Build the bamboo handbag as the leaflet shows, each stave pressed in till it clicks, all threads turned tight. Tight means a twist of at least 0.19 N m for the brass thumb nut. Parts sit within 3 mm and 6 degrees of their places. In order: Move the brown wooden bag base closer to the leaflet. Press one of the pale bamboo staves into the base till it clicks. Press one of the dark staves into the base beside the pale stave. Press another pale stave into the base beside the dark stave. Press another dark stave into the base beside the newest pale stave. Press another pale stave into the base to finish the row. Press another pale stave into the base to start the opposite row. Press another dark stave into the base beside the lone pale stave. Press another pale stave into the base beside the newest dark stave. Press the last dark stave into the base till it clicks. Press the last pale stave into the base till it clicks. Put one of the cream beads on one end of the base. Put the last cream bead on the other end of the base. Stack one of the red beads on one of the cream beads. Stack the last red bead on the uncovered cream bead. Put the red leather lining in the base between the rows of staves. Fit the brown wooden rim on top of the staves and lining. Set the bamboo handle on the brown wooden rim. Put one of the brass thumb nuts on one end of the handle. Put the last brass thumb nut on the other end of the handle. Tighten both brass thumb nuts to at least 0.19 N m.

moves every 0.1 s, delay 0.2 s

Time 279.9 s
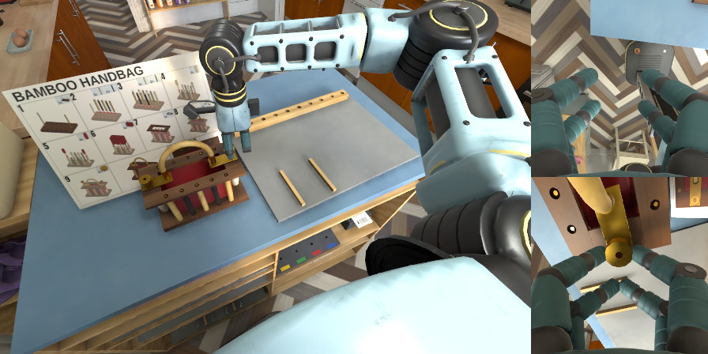C554 R485602346500600500481500598019t518482630i519517631m481506627r481493627e560540335 L406548258500600500585500553040t519528631i519472631m481472631r481528631e391522189 E469554

R501505499
R501504499
hold
R501499499
hold
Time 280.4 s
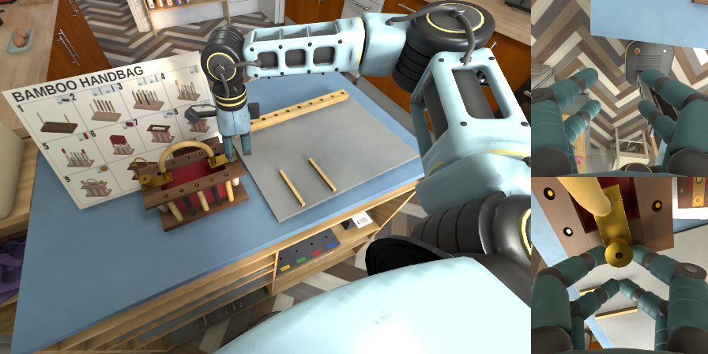C554 R485604346500600500481500598018t518482630i519517631m481506627r481493627e560541335 L406548258500600500585500553040t519528631i519472631m481472631r481528631e391522189 E469554

hold
hold
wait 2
R501500496500519500500
R501500492500539500500
R500500490500553500500
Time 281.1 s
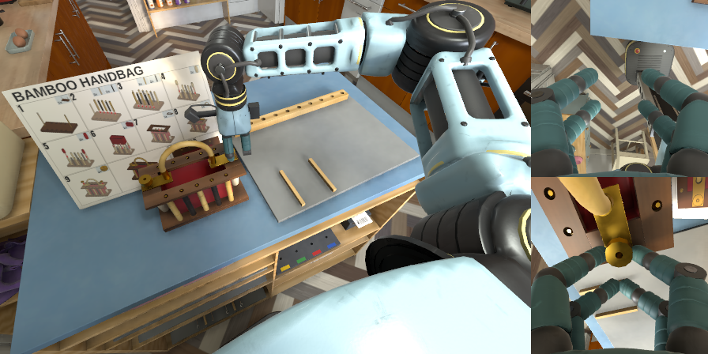C554 R485604346500600500481500598019t518482630i519517631m481506627r481493627e560541335 L406548258500600500585500553040t519528631i519472631m481472631r481528631e391522189 E469554

R499500490500553500500
R499500493500538500500
hold
hold
hold
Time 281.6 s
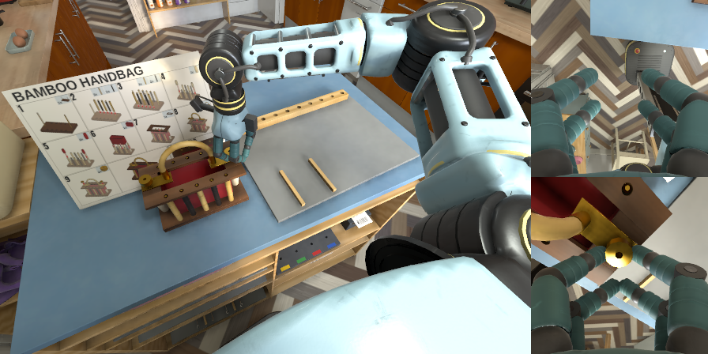C554 R484604343500600500544500590019t518482630i519517631m481506627r481493627e560540335 L405548258500600500585500553040t519528631i519472631m481472631r481528631e391522189 E469554

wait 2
L504500502501500499500
L509502506502500496500
L516503512504499493500
L524504518506498489500
L532504523507497485500e501495507
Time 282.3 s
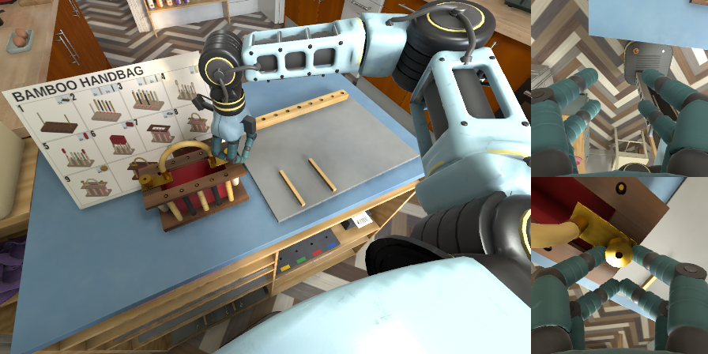C554 R484604343500600500548500588019t518482630i519517631m481506627r481493627e560540335 L406548259501600500585499553040t519528631i519472631m481472631r481528631e391522189 E469554

L539503529508496480500e501494509
L546501533509494476500e501493510
L552498538510491472500e500495512
L556493542510487468500e500495514
L558488546509483463500e500496516
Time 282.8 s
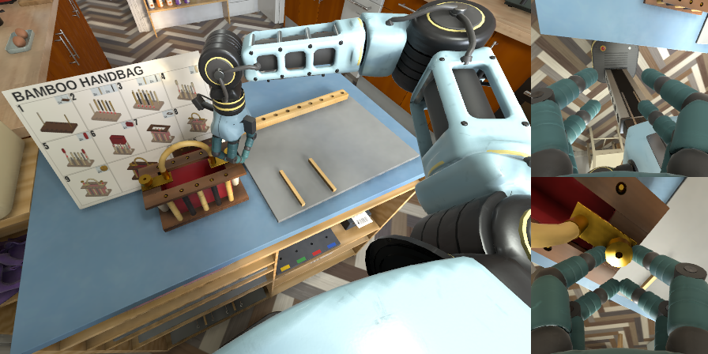C554 R484603343500600500548500588019t518482630i519517631m481506627r481493627e560540335 L418550269520597510581478555040t519528631i519472631m481472631r481528631e391520193 E469554

L557481551507478459500e500496517
L553476556505474456500e500497519
L544472561502469453500e501497521
L532472567498463451500e501498523
L516475571494458450500e501500524
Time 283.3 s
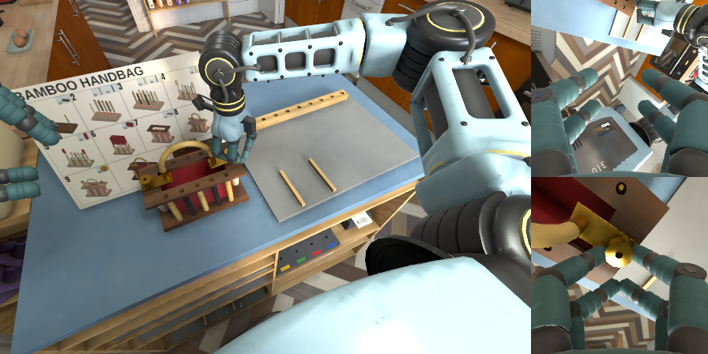C554 R484604343500600500548500588019t518482630i519517631m481506627r481493627e560540335 L446544293563570533538435566040t519528631i519472631m481472631r481528631e392517201 E469554

Re498497500 L502480571490454449500e500502525
L493488566486451448500
L485498557482449446500
L478513547478448446500
L470530535475447448500
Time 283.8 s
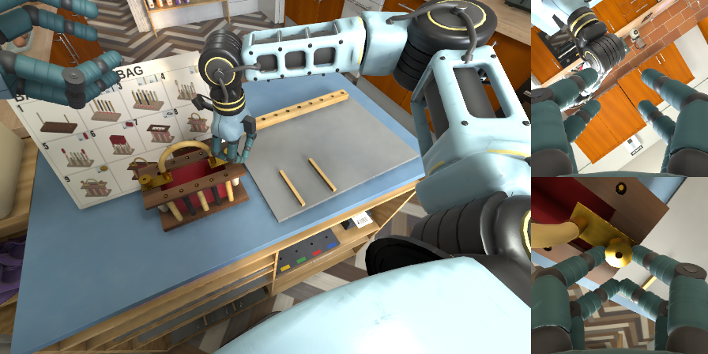C554 R484604343500600500548500588019t518482631i519517631m481506627r481493627e560539335 L452533324565525572447448566040t519528631i519472631m481472631r481528631e392515211 E469554

L463548521473445451500e502509527
L460565504471442455500e501511527
L456570485470438454500e503510526
L452557470475433449500e504504519
L451537460485430445500e505498510
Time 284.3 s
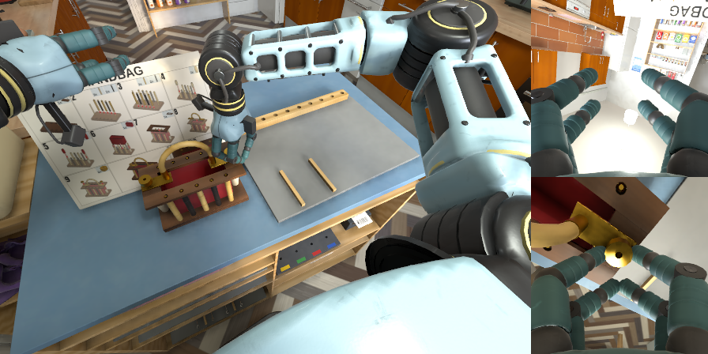C554 R484604343500600500548500588019t518482631i519517631m481506627r481493627e560539335 L438547339510525596404527503040t519528631i519472631m481472631r481528631e392518222 E469554

L455520454494427446500e505495505
L462512449500427451500e504494503
L470508444502427458500e504494503
L477505439503429466500e504494502
L485501437503431474500e505494503
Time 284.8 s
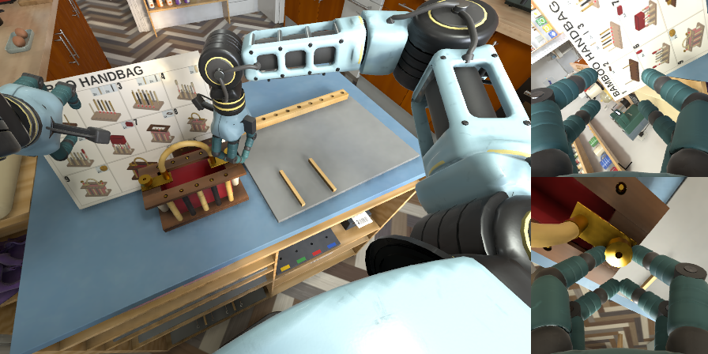C554 R484603343500600500548500588019t518482631i519517631m481506627r481493627e560539335 L418564325461558572478570432040t519528631i519472631m481472631r481528631e393519226 E469554

L495502445497437479500e508494510
L510510472486458479500e513495523
L524518504479484477500e517498534
L532522526480502474500e520500538
L534519533485509474500e519503535
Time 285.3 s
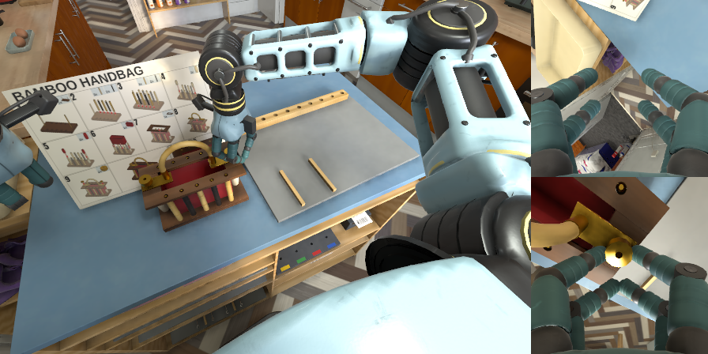C554 R484604343500600500548500588019t518482631i519517631m481506627r481493627e560539335 L411567298446582517574556464040t519528631i519472631m481472631r481528631e396516228 E469554

L533515532490510476500e518504530
L530510530494510478500e516505526
L527508528497509481500e514505522
L523505524500507484500e511505518
L519503520501505487500e509505514
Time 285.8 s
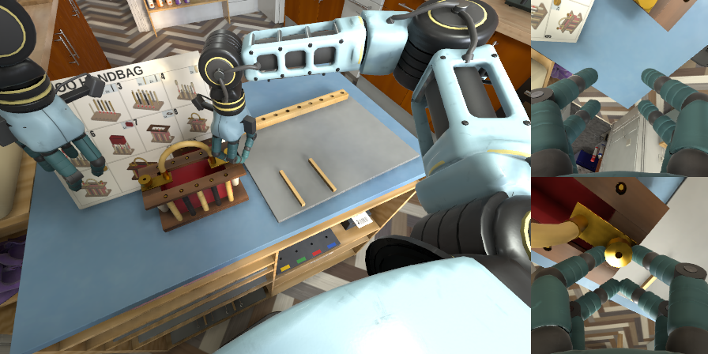C554 R484604343500600500548500588019t518482631i519517631m481506627r481493627e560539335 L424575309477597499585520450040t519528631i519472631m481472631r481528631e403517242 E469554

L514501515502504490500e507504510
L509500510502503493500e505503507
L506500505
hold
L501500499
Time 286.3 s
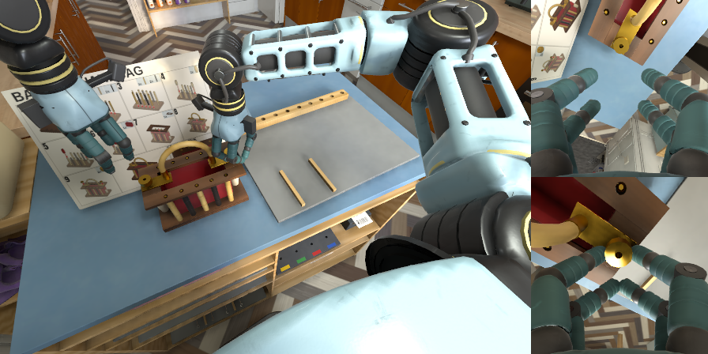C554 R484603343500600500548500588019t518482631i519517631m481506627r481493627e560539335 L434577320499600499582501442040t519528631i519472631m481472631r481528631e407519248 E469554

hold
hold
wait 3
L501499497
hold
hold
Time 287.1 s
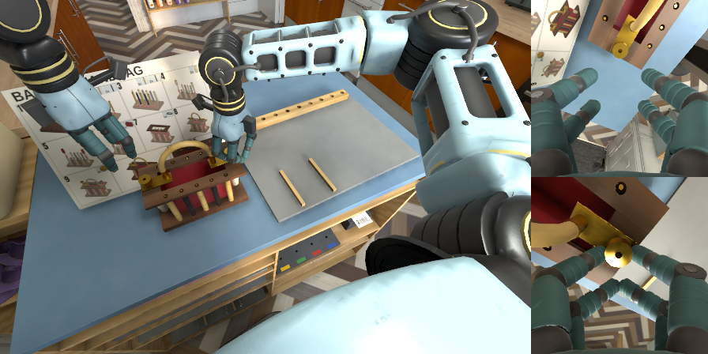C554 R484603343500600500548500588019t518482631i519517631m481506627r481493627e560539335 L434577320500600500581500442040t519528631i519472631m481472631r481528631e407519248 E469554

hold
L500500499
L500505499
L500514499
L500535499
L500552499e496518509
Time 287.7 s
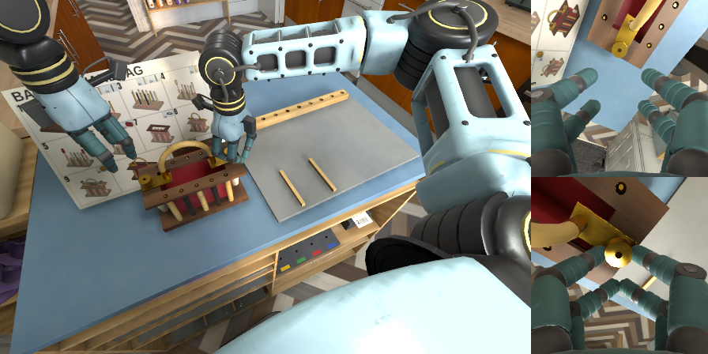C554 R484603343500600500548500588019t518482631i519517631m481506627r481493627e560539335 L434578320500600500581500442040t519528631i519472631m481472631r481528631e407519248 E469554

L501552499
L501539498500500500500
L501521498
hold
hold
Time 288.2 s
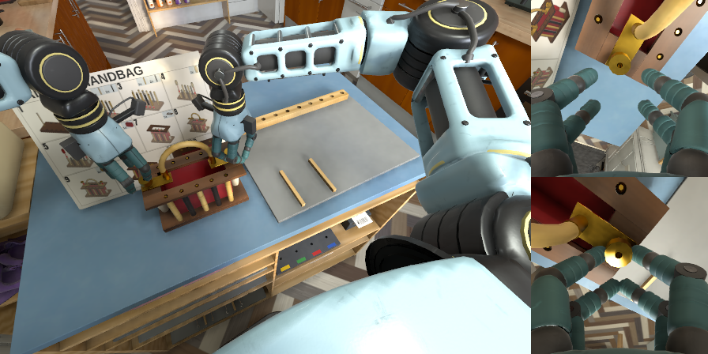C554 R484604343500600500548500588019t518482631i519517631m481506627r481493627e560539335 L434596320500600500581500442040t519528631i519472631m481472631r481528631e406525250 E469554

hold
R501500499500497499500t500507498i500487495m500497499r500503499 L503506498500485500500t500499500i500501500m500501500r500499500
R501500500500490499500t500502500i500496499m500499500r500501500 L506512497501469500500t500492498i500513497m500513497r500488497
R502499503500475500500t500499500i500501500m500501500r500499500 L509515496501457500500t500497500i500504500m500504500r500496500e506497504
R502499505500460500500t500497500i500503500m500503500r500497500 L508512496501457500500t500488497i500517495m500517495r500483495
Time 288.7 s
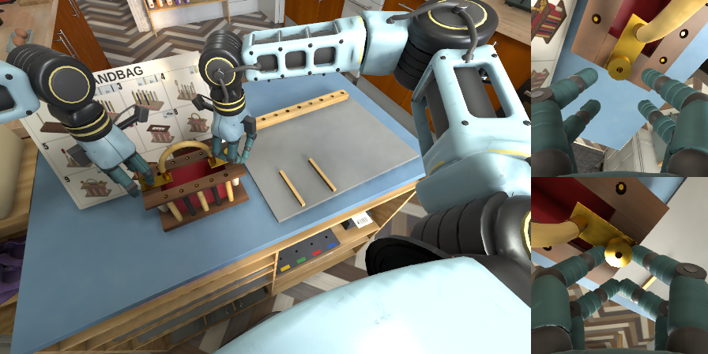C554 R484604343500600500547500588019t518482631i519517631m481506627r481493627e560539335 L434598320500600500584500445040t519528631i519472631m481472631r481528631e405526251 E469554

R502500507500449500500t500495500i500505500m500505500r500495500 L505507497500470500500t500501501i500497501m500497501r500503501
R501500508500445500500 L503503498500485500500i500496501
R499499508500445500500t500499500i500502500m500506501r500494501 Lt500506502i500494502
R497498507500445500500i500501500m500508502r500492502e495501501 L501499498500499500500
R496499506501445500500m500509503r500491503e494501501 L500499498t500501500i500499500
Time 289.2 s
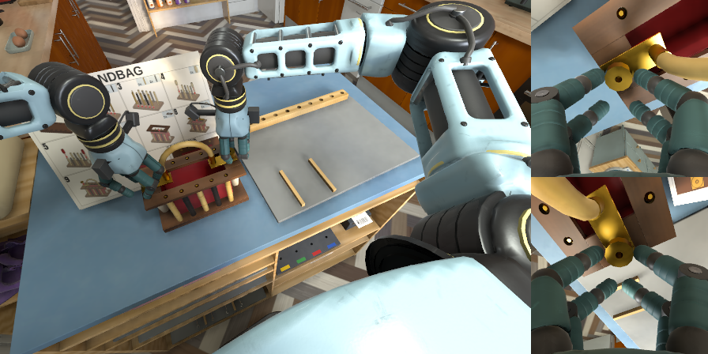C554 R485604345501600500492500600028t518477631i519522631m481511627r481489627e560541335 L437603319500600500600500494028t519522631i519478630m481480630r481521630e407525252 E469554

R494499506501445500500t500499500i500501500m500508502r500492502e493500501
R494499505500445500500t500499500m500506502r500495502e493502501
R493499504500448500500r500497501e493502501
R495499501500463500500r500498501 L500500499
hold
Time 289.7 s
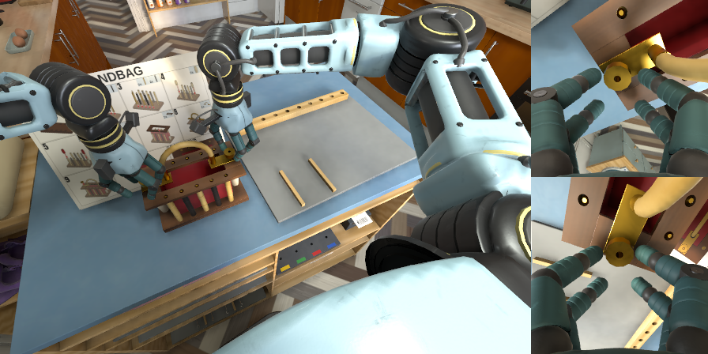C554 R483603349500600500420500560030t518477631i519523631m481521630r481479630e558542336 L437603319500600500600500494033t519525631i519475631m481476631r481525631e407525252 E469554

R500499499500494500500
hold
R500500499
hold
R500500498500501500500t500505500i500495500m500495500r500505500 L500500498500501500500t500495500i500505500m500504500r500496500
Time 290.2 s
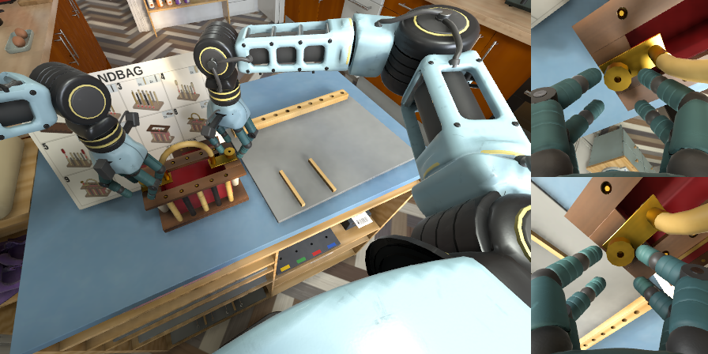C554 R482603349500600500405500531031t518476631i519523631m481523631r481477631e557542336 L437603319500600500600500494033t519525631i519475631m481476631r481525631e407525252 E469554

R500499498500504500500 L499500498500505500500
R501499498500508500500t500505500m500495500r500506500 L498500498500509500500t500495500m500505500r500496500
R501499498500507500500t500504500i500495500m500496500 L498499499500508500500t500495500i500501500m500504500r500496500
R501500498500508500500t500508497i500487495m500488495r500512495 L498499499500509500500t500495500i500499500m500504500r500496500
R503500497500521500500t500518492i500472486m500473486r500527486 L496499500500524500500t500499500m500504500r500496500
R505500495500539500500t500525487i500463477m500466478r500534478 L493500502500544500500t500494498i500510498m500508498r500492498e496509501
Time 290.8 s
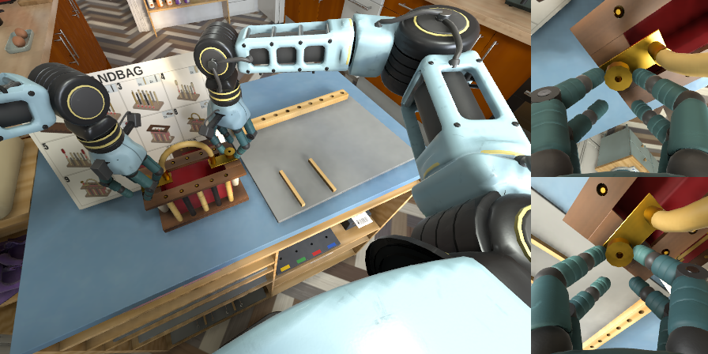C554 R482603349500600500407500538022t518481631i519519631m481517631r481483631e557542336 L437603319500600500599500487024t519519631i519479631m481481631r481520631e407525252 E469554

R506499493500552500500t500521489i500467481m500479486r500522486 L491500503500559500500t500483492i500527489m500523489r500477489e495512501
R506499492501558500500t500521490i500468482m500481489r500519488 L491500505500565500500t500474486i500539478m500534478r500466479e496513502
R505498491500559500500t501520491i500469484m500482490r500518490 L492499507500567500500i500535480m500527483r500474483e497514503
R503498490500559500500 L494499508500567500500t500478490i500532483m500518489r500482489e499514505
R502499490500559500500t500519492i500470484m500483490 L496499509500567500500t499480491i500530484m500516490r500484490e501512505
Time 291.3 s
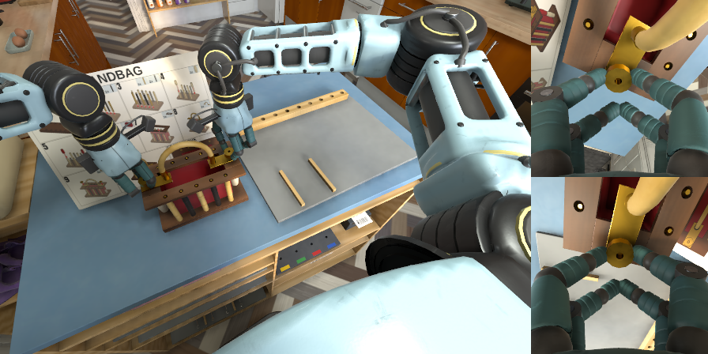C554 R483604347500600500441500581017t518484630i519517630m481505626r481495626e559541335 L434603320500600500572500431018t519516630i519482631m481495626r481506626e405529252 E469554

R501499489500559500500i500471485m500484491r500517490 L498499509500567500500t499482492i500529485m500515491r500485491e503512507
R499499489500559500500t500518493i500472486m500485492r500516491 L501499509500568500500i500528486m500514492r500486492e505511508
R498499491500556500500t500517493i500473487r500515492 L503499508500564500500t500483492e505511508
R498499493500539500500i500474488m500486493r500514493 L503499505500545500500i500527487r500487493e504508506
R499499496500520500500t500516493i500475488m500487493r500513493 Lt500483493m500513493e502505503
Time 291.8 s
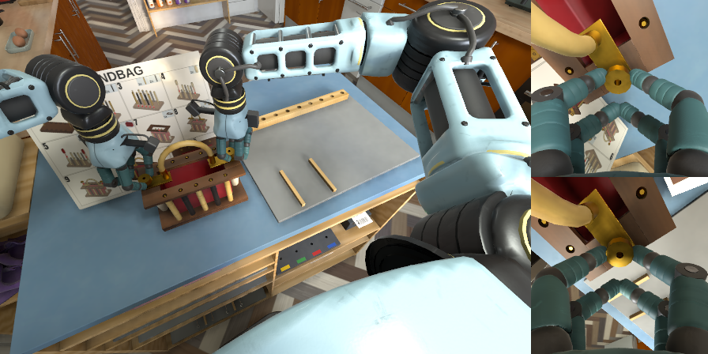C554 R484604343500600500527500596018t518483630i519517630m481505627r481495627e560540335 L433603325500600499478499402017t518516630i519482631m481495626r481506626e405534254 E469554

Rt500516494i500476489m500488494r500512493
Rt500515494m500489494 Lt500489496i500519492m500506497r500494497
Ri500477490r500511494 Lt500494498i500511496m500498501r500502501
L501499499
Rt500514495m500490495 Li500511496
R501499499500498500500t500507498i500488496m500495498r500505498 L501499498501498500500t500496499i500506498
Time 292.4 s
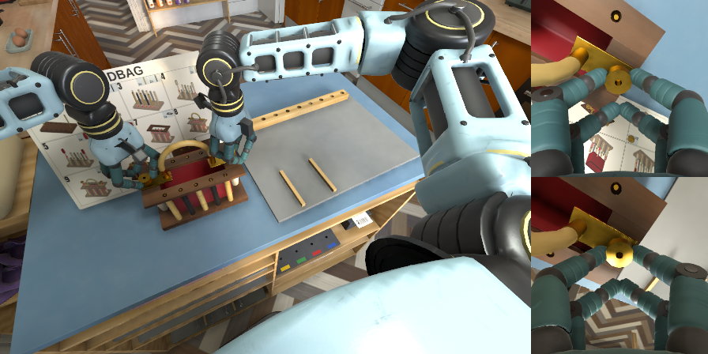C554 R484604342500600500558500582018t518483630i519517631m481506627r481495627e560539335 L433603326500600500443500418019t519517630i519482630m481493627r481508627e406536256 E469554

R502499500500494501500t500500499i500499500m500499500r500501500 L500499498501493500500t500499500i500501500m500501500r500499500
R503499501500482501500t500498500i500502500m500502500r500498500 L499499496501479500500t500502500i500498500m500499500r500501500
R503499504500465500500t500496500i500504500m500504500r500496500 L498499493500460500500t500504500i500496500m500497500r500504500e498494496
R503499506500451500500t500495500i500506500m500510501r500490501 L498499490500444500500t500504500i500496500m500496500e498490495
R501499508500444500500t500494500m500512502r500488502 L499499488500436500500t500502500e498489494
R500499508500442500500t500498501i500502500m500511503r500489503 L500500488500433499500i500498500r500502500e498490494
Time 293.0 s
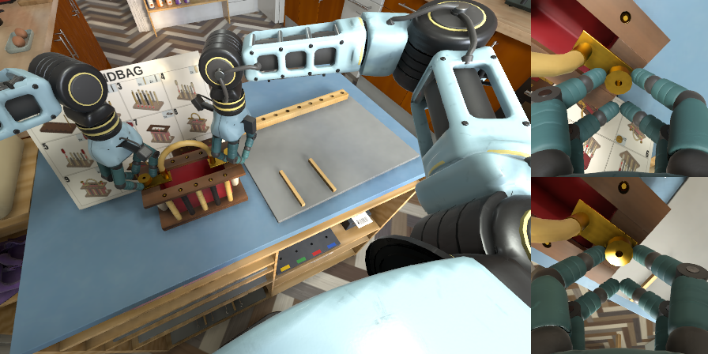C554 R484604343500600500541500591023t519480630i519520631m481508628r481492628e560540335 L433603326500600500462500407023t519519631i519479631m481492627r481509627e405535255 E469554

R498498508500441500500m500508502r500492502 L502499488500433500500t500501500i500501500m500493502r500506502e499491495
R497498508500441500500 L505499489500433500500i500501500m500492502r500507502e502489497
R496499507500441500500t500501500m500503501r500497501 L507499490500433500500m500493502r500506502e504488498
R495499506500441500500 L509499491500433500500e506488500
R493499505501441500500 L509499493500433500500i500502500e507489501
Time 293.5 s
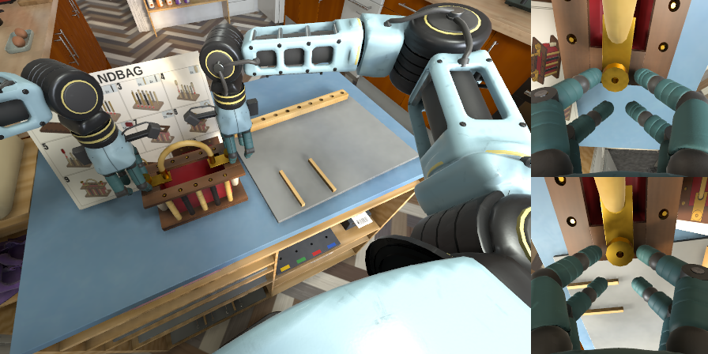C554 R484603347500600499456501590031t519476631i519524631m481521630r481479631e560541335 L433603321499600500557500418029t519522631i519476631m481485629r481516629e405530252 E469554

R493499503501452500500r500499500 L508499495500445500500e507491502
R496500500501471500500 L505499497500466500500i500503499
R499500499500488500500
hold
R500499499
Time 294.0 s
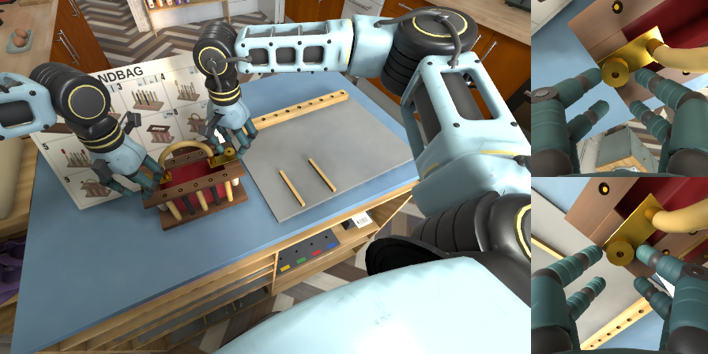C554 R482603349500600500406500534031t519476631i519524631m481523631r481477631e557542336 L437603319499600500600501492029t519522631i519477631m481481630r481519630e407525252 E469554

Li500502500
R500499498500503500500t500506500i500495500m500495500r500505500 L500500499501503500500t500496500i500500501m500502501r500498501
R501499498500506501500 L498500501501508499500i500499500
R501500498500508501500t500506500i500495500m500495500r500505500 L497500502501509499500t500496500m500502501r500498501
Ri500498500m500496500r500505500 L498500502500507499500t500501500i500502499m500499500r500501500
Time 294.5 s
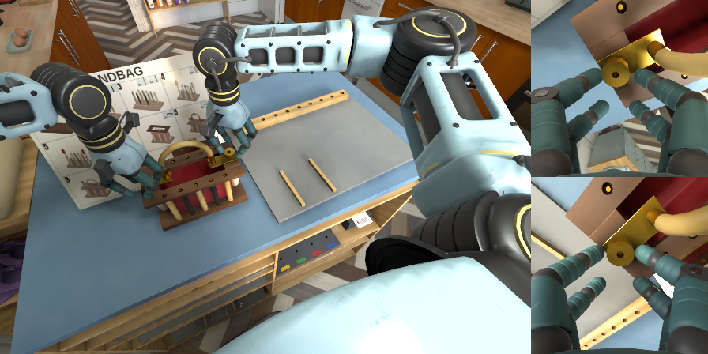C554 R481603349500600500406500533026t519480631i519522631m481521631r481479631e557542336 L437604319499600500600501493027t519520631i519477631m481482630r481518630e407525252 E469554

R502500498500514500500t500511496i500483494m500484494r500516494 L497499501500515500500t500493497i500514496m500511496r500489496
R504499496500530500500t500521490i500468484m500470484r500530484 L495499501500535500500t500497500i500504500m500502500r500498500
R506499494500547500500t500523487i500465480m500470481r500530481e504496499 L492500502500553500500t500499500i500503500m500503500r500498500e495511500
R506499492500555500500t500519491i500471485m500484491r500515491 L492500504500564500500t500488496i500520492m500516493r500484493e496512501
R505499491500558500500t500516493i500475488m500489494r500511494 L492500506500566500500t500478488i500536480m500531480r500469480e499512504
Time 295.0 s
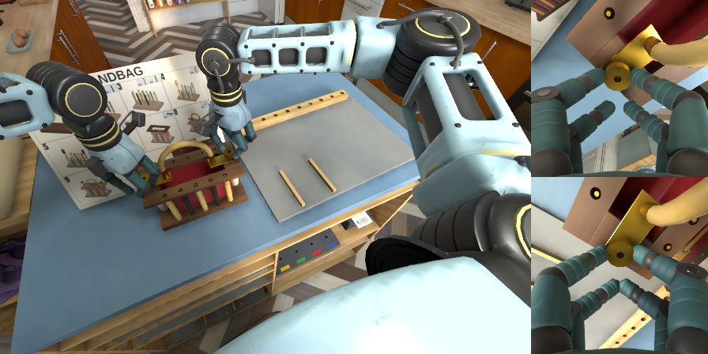C554 R482604349500600500414500550018t518484631i519518631m481506627r481494627e558543336 L435604320500600500596500471020t519517630i519480630m481488629r481512629e406527252 E469554

R504498491500559500500t500515494i500476489m500490495r500510495 L494500508500567500500t500476487i500538477m500531478r500469479e500513505
R503498490500559500500r500510495 L496499509501567500500t500477488i500536480m500524484r500476484e501513506
R501499490500559500500t500514494i500477489 L498499509501568500500t500479490i500534482m500522486r500478486e503512508
R499499489500559500500i500478490m500491495r500509495 L501499509500568500500t500480491i500533483m500521487r500479487e505512509
R498499489500559500500 L503499509500567500500i500532484m500520488r500480488e506511509
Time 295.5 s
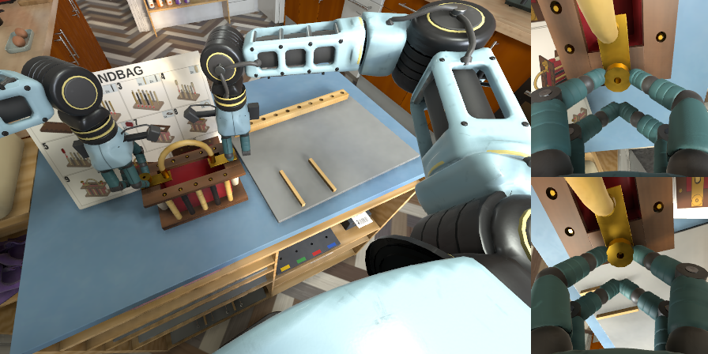C554 R484603346500600500482500598018t518484630i519518631m481505627r481494626e560540335 L432603323501600499529499404017t519515629i519481630m481495626r481505626e405532253 E469554

R498499491500548500500 L504499507500555500500t500481492i500531485r500481489e506509508
R499498494499529500500 L503499504501533500500t500481492i500529486m500519490
R500498497499512500500 L502499501501514500500t500482492i500528486m500517490r500483490
Lt500483493i500527488m500516491r500484491
Lt500484494i500525489m500515492r500485492
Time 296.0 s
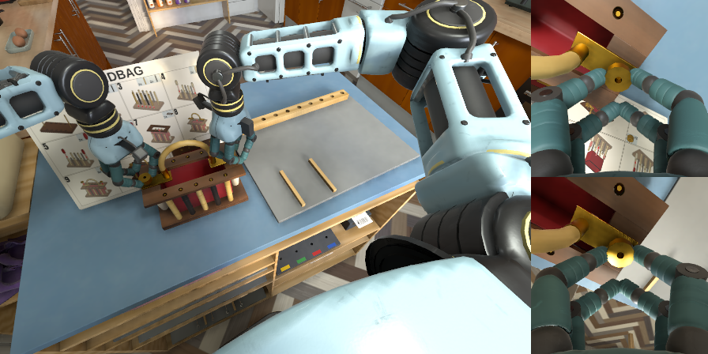C554 R484603342500600500557500582018t518484630i519518631m481506627r481494626e560539335 L433604327500600499443500418018t519515630i519482630m481495627r481505627e407536256 E469554

Li500524490m500514493r500486493
Lt499485494i500523490m500513493r500487493
Lt499486495i500522491m500512494r500488494
R501498498i499477489m500490495 Lt500487495i500521491m500511494r500489494
Li500520492m500510495r500490495
Lt500488496i500519493m500509496r500491496
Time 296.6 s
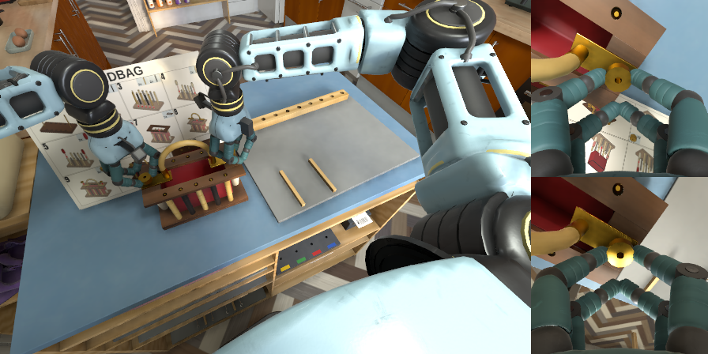C554 R484603342500600500558500582018t518484630i519518631m481506627r481494626e559539335 L433603327500600500442500419018t518516630i519481630m481495628r481506627e406536256 E469554

Li500518493
Lm500508496r500492496
Lt500489496i500517494
Rt501511496i499482492m500493496r500507496 L501499498500499500500t500492497i500513495m500505497r500495497
R501498499501496501500t500504499i500494498m500497499r500502499 L500499498500495500500t500497499i500504499m500502499r500498499
R501498500501489501500t500499500i500501500m500501500r500499500 L500499497500488500500t500501500i500499500m500499500r500501500
R502498502501473501500t500497500i500503500m500503500r500497500 L499499494500469500500t500503500i500497500m500497500r500503500
R503498505500457500500t500495500i500504500m500505500r500495500 L498500491500451500500t500505500i500495500m500495500r500505500e497494495
R503499507500446500500r500496500 L498500489500438500500t500506500i500494500m500488502r500511502e497491494
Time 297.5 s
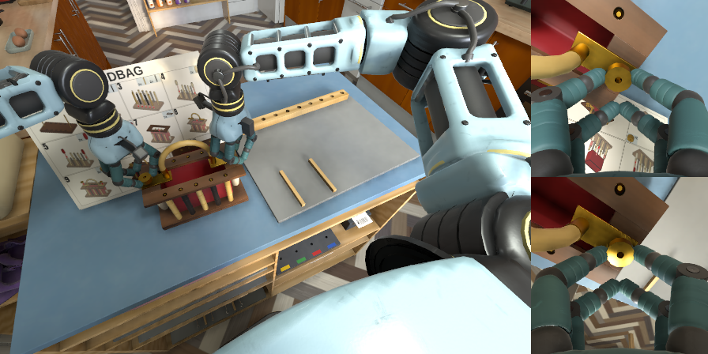C554 R484603342500600500554500584021t518483631i519520631m481506627r481493627e560539335 L433603327500600500446500416021t518517630i519480631m481493628r481507628e406536256 E469554

R501500508500442500500t500499500i500502500 L499499488500434500500i500498500m500487502r500512502e497489493
R499500508500442500500t500499500i500499500m500508502r500493502 L501499488500432500500t500502500i500501500m500489502r500510502e498490495
R498499508500441500500i500499500m500510503r500491503 L503499488500432500500r500507501e500489496
R496499508501441500500i500499500m500510503r500491503 L505499489500432500500r500504501e502489497
R495500507501441500500t500499500i500501500r500493502 L507499491500433500500m500498501e504489499
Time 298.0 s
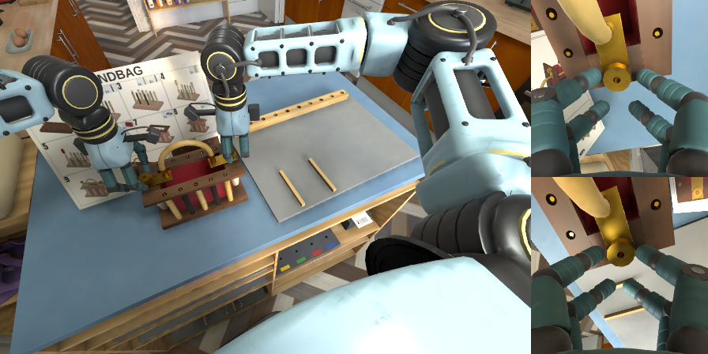C554 R484603345499600500481500598029t518478631i519523631m481512627r481487627e560541335 L432603323500600500529500404032t518524631i519475631m481480630r481519630e405532253 E469554

R494500505500441500500i500501500m500504501 L509499493500433500500e506490501
R493499504500445500500r500497501 L510499494500436500500e508489502
R495499502500461500500m500502501 L507499496500455500500
L504500497500477500500
hold
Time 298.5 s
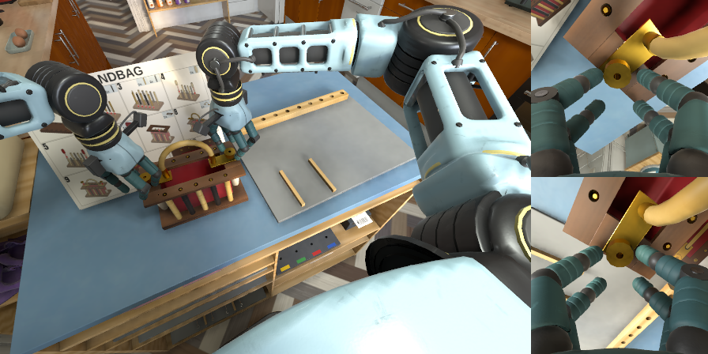C554 R482603349500600499412500547030t518477631i519523631m481522630r481478630e558542336 L435603320500600500597500475031t518524631i519477631m481477631r481523631e406527252 E469554

hold
L500499499
hold
hold
R500500499
hold
R499500498
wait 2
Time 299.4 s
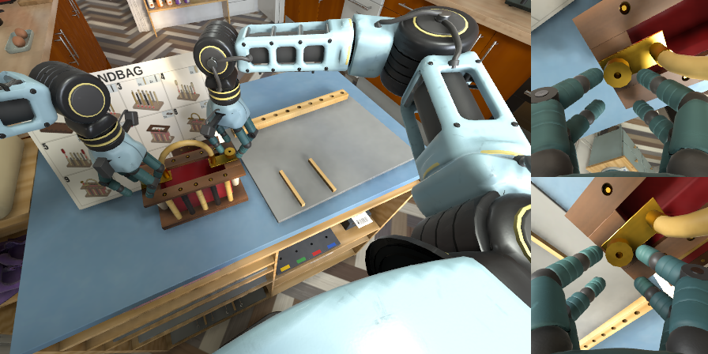C554 R481603349500600499405500532030t518477631i519523631m481524631r481477631e557542336 L436603320500600500600500495031t518524631i519477631m481477631r481523631e407526252 E469554

hold
R502500499500504500500t500504500i500495500m500495500r500504500 L499500500500505500500t500496500i500504500m500505500r500496500
R503501499501507500500 L498500501500509500500
R502501499501507500500t500504500m500495500r500504500 L498500501500509500500t500496500i500504500m500505500
R502500499500507500500t500504500m500495500r500504500 L499499501500509500500t500496500i500499500m500505500r500496500
R503499497500521500500t500504499i500492498m500492498r500507498 L497499501500524500500t500496501i500499500
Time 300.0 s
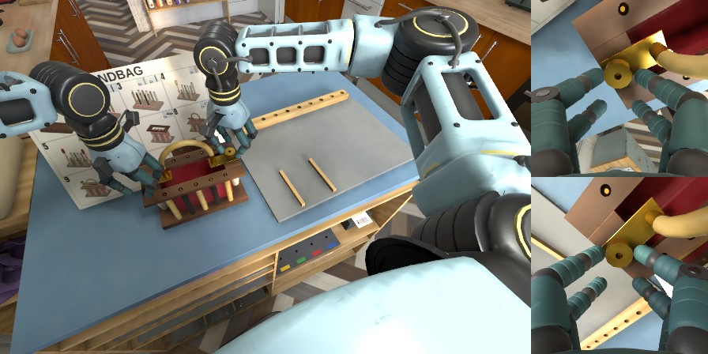C554 R482603349500600500406500535024t518480631i519520631m481520631r481479631e557542336 L436603320500600500600500490026t518521631i519479631m481480631r481520631e407526253 E469554

R506499495500539500500t500516494i500474489m500476489r500524490 L494500502500544500500t500496499i500508498m500507498r500494499e496509501
R506500493500552500500t500525487i500461476m500464477r500536478 L491500503500559500500t500485494i500527489m500523489r500478490e495512501
R506499492500557500500t500526486i500460474m500469478r500531479 L491500505500565500500t500476487i500539478m500535477r500466479e496512501
R505499490500558500500t500525488i500462477m500476484r500524484 L493499506500567500500i500536479m500528481e498514504
R504499490500559500500t501523489i500464479m500479486r500522486 L494499508500568500500t500478489i500534481m500522486r500478486e500513505
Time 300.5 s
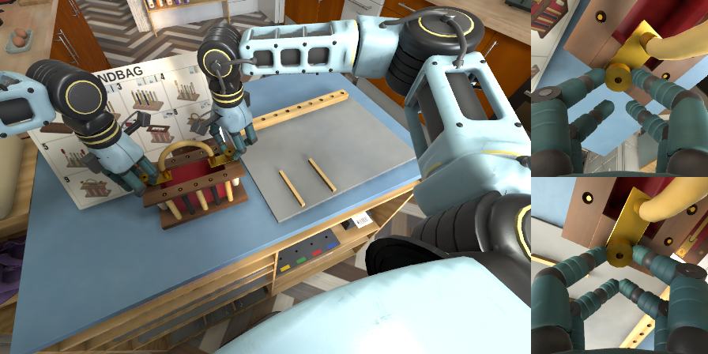C554 R483604348500600500428500569018t518483630i519517631m481505626r481494626e559542335 L434604322500600500585500447019t518517631i519482631m481491629r481511629e406529253 E469554

R502499489500559500500t501522490i500466480m500480487r500521487 L497499509500568500500t500480491i500532483m500519489r500480489e503512507
R500499489500559500500t501521491i500467482m500481489r500519489 L499499509500567500500i500531485m500518490r500482490e504511507
R498499489500559500500t500520491m500482489 L502499509500567500500t500481492i500530485m500517490r500483490e505511507
R497499490500555500500i500468484m500482490r500518490 L503499508500564500500t500483493i500528487m500516491r500484491e506510508
R498499493500539500500t500519492i500469484m500483490r500517490 L503499506500545500500t500484493i500526488m500514492r500486492
